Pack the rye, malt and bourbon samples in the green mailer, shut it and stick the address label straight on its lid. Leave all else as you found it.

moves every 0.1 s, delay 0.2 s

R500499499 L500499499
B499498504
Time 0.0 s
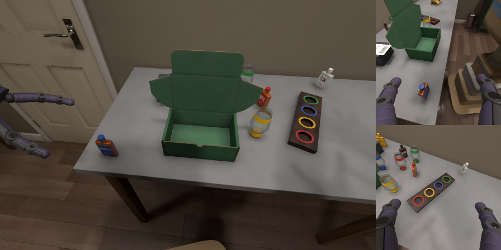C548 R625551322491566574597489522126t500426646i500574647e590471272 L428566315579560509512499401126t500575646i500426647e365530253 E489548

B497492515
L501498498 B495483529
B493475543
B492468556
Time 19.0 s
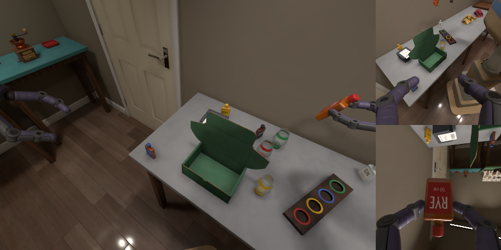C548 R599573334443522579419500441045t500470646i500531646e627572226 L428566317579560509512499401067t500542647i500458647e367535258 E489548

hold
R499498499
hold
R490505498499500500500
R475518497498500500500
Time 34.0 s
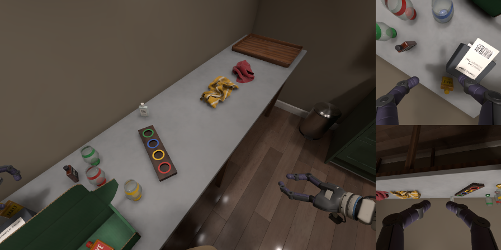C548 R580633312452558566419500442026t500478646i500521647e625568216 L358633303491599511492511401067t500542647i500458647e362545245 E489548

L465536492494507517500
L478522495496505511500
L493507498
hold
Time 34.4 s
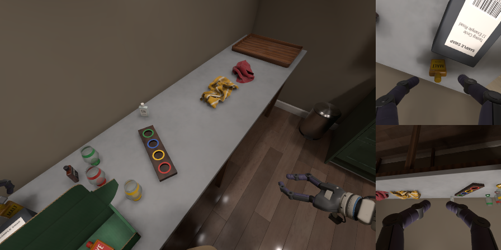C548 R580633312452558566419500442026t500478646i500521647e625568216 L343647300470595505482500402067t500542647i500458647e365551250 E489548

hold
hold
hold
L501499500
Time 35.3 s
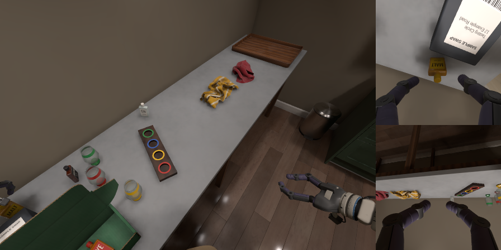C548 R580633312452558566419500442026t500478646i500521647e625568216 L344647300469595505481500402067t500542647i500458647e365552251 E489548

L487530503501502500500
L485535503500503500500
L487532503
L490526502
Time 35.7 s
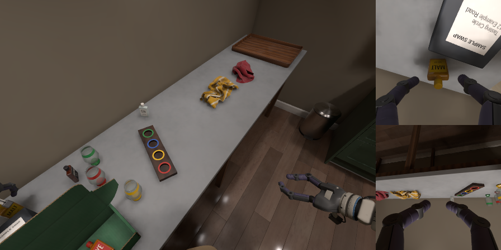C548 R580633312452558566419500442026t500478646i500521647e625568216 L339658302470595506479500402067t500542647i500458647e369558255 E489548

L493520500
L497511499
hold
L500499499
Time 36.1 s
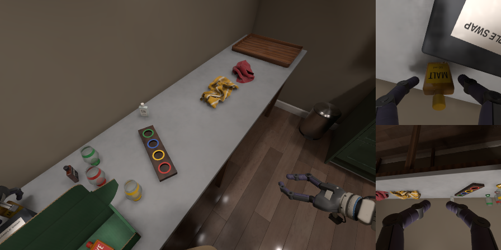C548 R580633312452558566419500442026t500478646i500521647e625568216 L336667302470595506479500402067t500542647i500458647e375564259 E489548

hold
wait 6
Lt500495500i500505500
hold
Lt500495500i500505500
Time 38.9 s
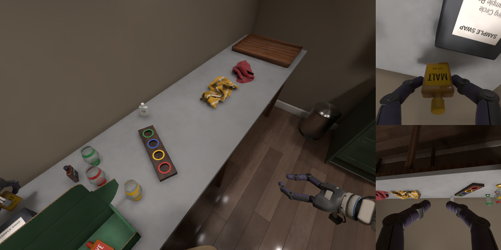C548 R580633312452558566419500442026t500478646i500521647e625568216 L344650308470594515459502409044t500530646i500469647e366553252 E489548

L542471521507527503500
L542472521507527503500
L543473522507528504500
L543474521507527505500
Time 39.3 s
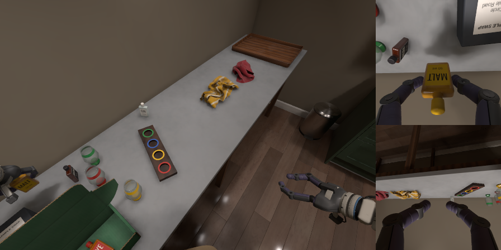C548 R580633312452558566419500442026t500478646i500521647e625568216 L362638318475590535427506432044t500530646i500469647e363547248 E489548

L545474521507527505500
L545474520507526505500e502494506
L544474519507525506500e502493508
L545474518508526505500e503492508
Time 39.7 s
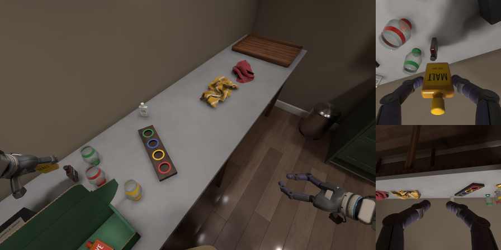C548 R580633312452558566419500442026t500478646i500521647e625568216 L380627328486585551406505465044t500530646i500469647e363545249 E489548

L543475517508526503500e502495505
L534480513507521502500
L517489506504511500500
L504496501
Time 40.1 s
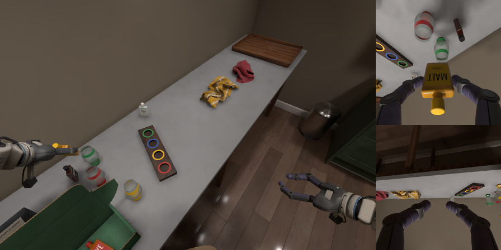C548 R580633312452558566419500442026t500478646i500521647e625568216 L399617336501578563400500502044t500530646i500469647e364542252 E489548

hold
hold
hold
hold
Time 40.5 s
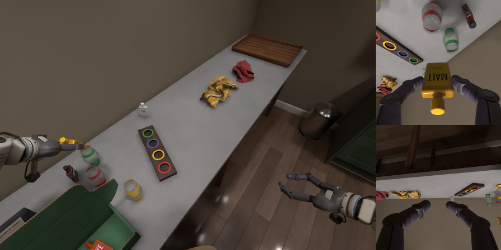C548 R580633312452558566419500442026t500478646i500521647e625568216 L402615337505577564400500508044t500530646i500469647e364542252 E489548

L500499498
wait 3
B500500502
B500500511
B501500523
B501499536
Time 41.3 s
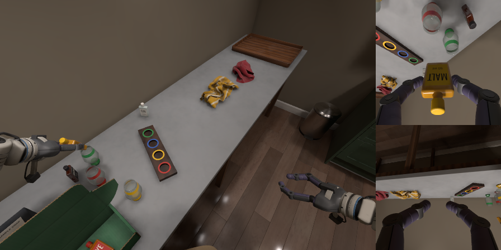C548 R580633312452558566419500442026t500478646i500521647e625568217 L401616337505577564400501507044t500530646i500469647e364542251 E489548

L499499499 B501499548
B501499558
B501499565
B501498574
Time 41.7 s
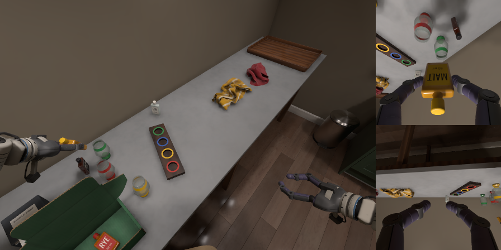C548 R580633312452558566419500442026t500478646i500521647e625568219 L401616337505577564400500507044t500530646i500469647e363542249 E489548

B501498576
B502499578
B502499579
B502499578
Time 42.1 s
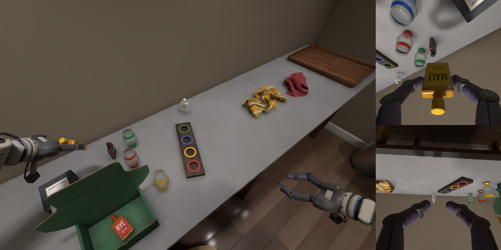C548 R580633312452558566419500442026t500478646i500521647e625568220 L401616337505577564400501507044t500530646i500469647e363542248 E489548

B501498574
B501499568
B501499559
B501499548
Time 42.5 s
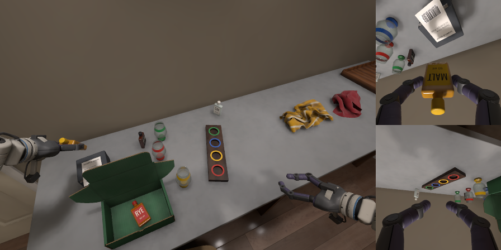C548 R580633312452558566419500442026t500478646i500521647e625568216 L401616337505577564400501507044t500530646i500469647e364542251 E489548

B501499537
B501499526
B500500514
hold
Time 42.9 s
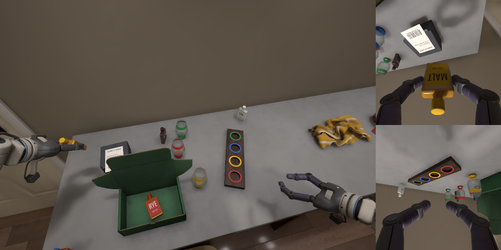C548 R580633312452558566419500442026t500478646i500521647e625568217 L401616337505577564400501507044t500530646i500469647e364542251 E489548

hold
hold
hold
L511488485496500497500
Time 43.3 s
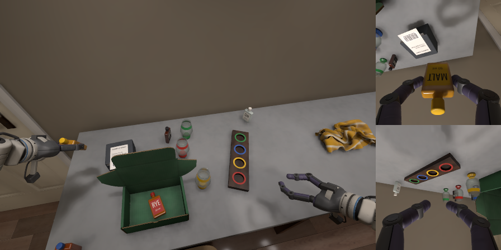C548 R580633312452558566419500442026t500478646i500521647e625568216 L401616337505577564400501507044t500530646i500469647e364542252 E489548

L523478470492501495500
L529476464490501495500
L532480464490501496500
L535484464490501497500
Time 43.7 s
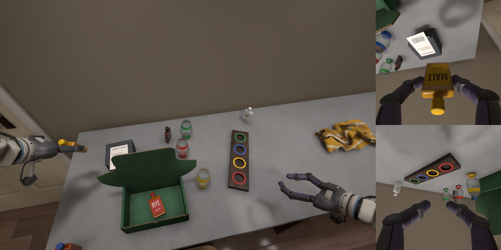C548 R580633312452558566419500442026t500478646i500521647e625568216 L407610329509580559400506508044t500530646i500469647e363538251 E489548

L536489466489501498500e513483525
L540495469490501500500e521482534
L543501473491500501500
L545509481493500501500
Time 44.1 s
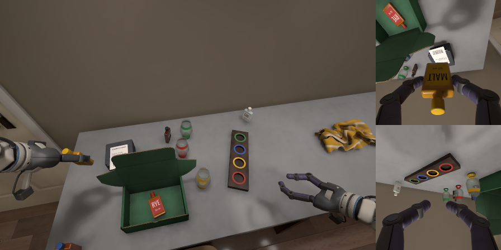C548 R580633312452558566419500442026t500478646i500521647e625568216 L422605315513587547401510508044t500530646i500469647e368532260 E489548

L546516488495500501500e545495547
L544522495498499501500e548501543
L543525498501499501500e553506540
L542530500503499501500e555512534
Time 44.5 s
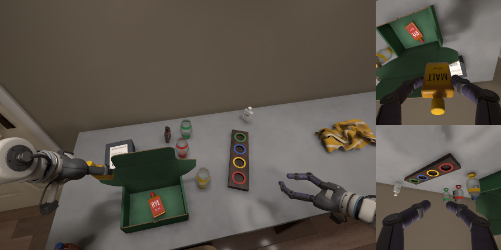C548 R580633312452558566419500442026t500478646i500521647e625568216 L440610308511591539401509507044t500530646i500469647e386530279 E489548

L539532502506499501500e554519528
L534534504509499501500
L530537505512500502500
L526541507516501504500
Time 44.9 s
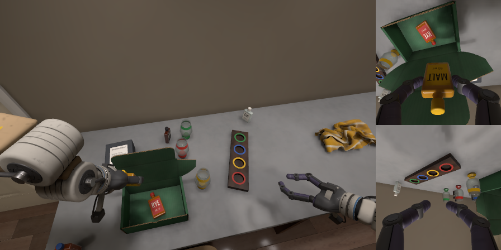C548 R580633312452558566419500442026t500478646i500521647e625568216 L457624309508589545400507505044t500530646i500469647e408538290 E489548

L522540508518502504500
L513525505513502502500
hold
L498500499501500500500
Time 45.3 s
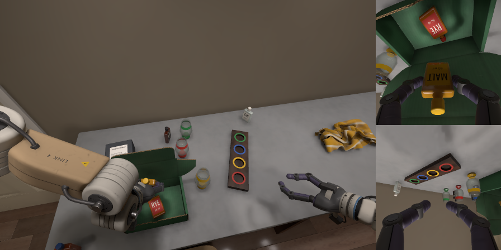C548 R580633312452558566419500442026t500478646i500521647e625568216 L467639313505580560400501507044t500530646i500469647e423552291 E489548

hold
hold
hold
hold
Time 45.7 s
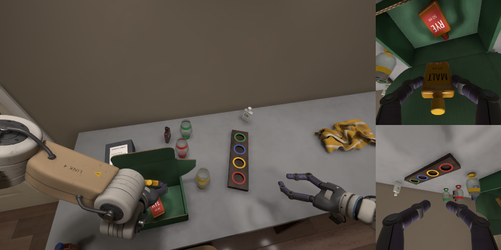C548 R580633312452558566419500442026t500478646i500521647e625568216 L468641313505577564400500508044t500530646i500469647e425555290 E489548

L498498498
hold
hold
hold
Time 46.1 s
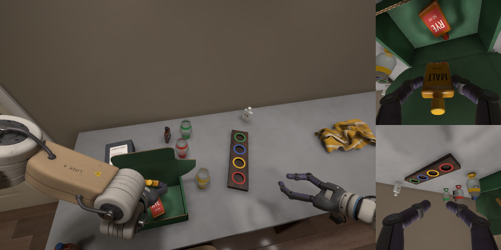C548 R580633312452558566419500442026t500478646i500521647e625568216 L468641313505577564400500508044t500530646i500469647e424555290 E489548

L499517499
L498536498
L498543498e499522492
L499538498500500500500e499522491
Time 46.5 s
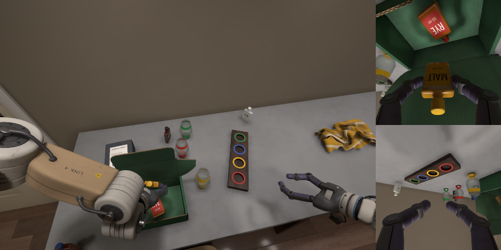C548 R580633312452558566419500442026t500478646i500521647e624568216 L468646313505577564400500507044t500530646i500469647e424556290 E489548

L498528497499500500500e500517493
L499517495498500500500e499510496
L499510490495500500500e492509495
L498507487492500500500e486509494
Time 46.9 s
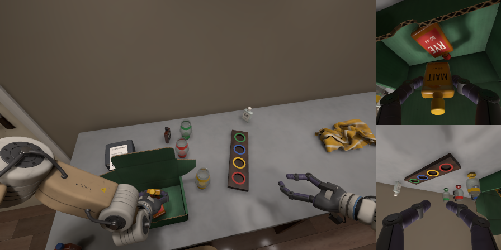C548 R580633312452558566419500442026t500478646i500521647e625568216 L468660313504577564400499507044t500530646i500469647e424565287 E489548

L498507486490501500500e486510493
L498509487489501500500e491509494
L499511489489500500500
L499512491490500501500
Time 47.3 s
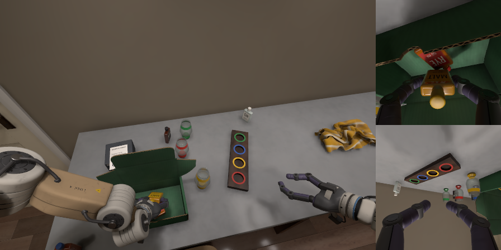C548 R580633312452558566419500442026t500478646i500521647e625568216 L467664308504584554400500507044t500530646i500469646e420569284 E489548

L499513493489500501500
L499512495490500500500
L499507496494500500500
L499502498
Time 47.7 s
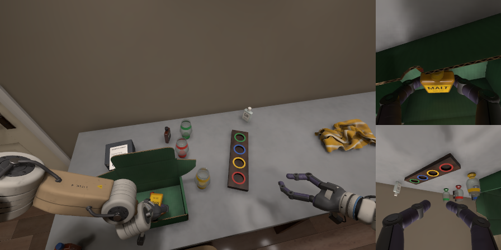C548 R580633312452558566419500442026t500478646i500521647e625568216 L467670304503592539400500507044t500530646i500469646e419571283 E489548

L499499499499500500500
L499499499
hold
hold
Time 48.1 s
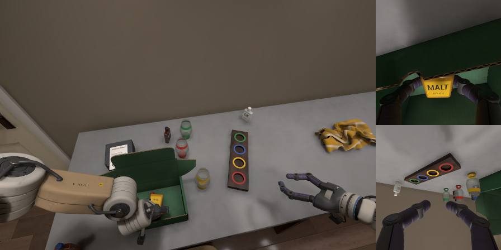C548 R580633312452558566419500442026t500478646i500521647e625568216 L467671304503593537400500507044t500530646i500469646e419571283 E489548

hold
E506505
E520517
E531527
E530526
hold
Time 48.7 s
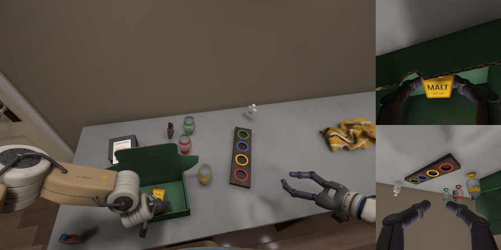C551 R585632308456558569415500447026t500478646i500521647e623567209 L472670307505593537401500513044t500530646i500469646e423570288 E492551

hold
hold
hold
hold
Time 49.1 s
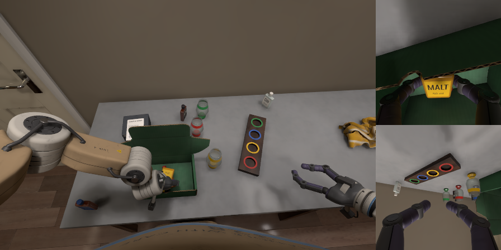C554 R590631303461558572412500452026t500478646i500521647e622566202 L477669309508593537402500520044t500530646i500469646e427569294 E496554

hold
Lt500489497i500518495
Lt500495499i500508499
Lt500501500i500499500
Lt500502500i500497500
Lt500504500i500495500
Lt500508500i500493500
Li500492500
Lt500504500i500493500
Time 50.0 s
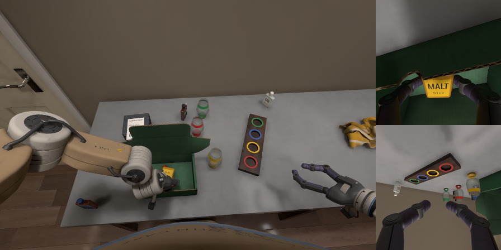C554 R590631303461558572412500452026t500478646i500521647e622566202 L477669309508593537402500520050t500533646i500466646e427569295 E496554

Li500495500
L499492496i500501500
L498482491i500503500
L496469487
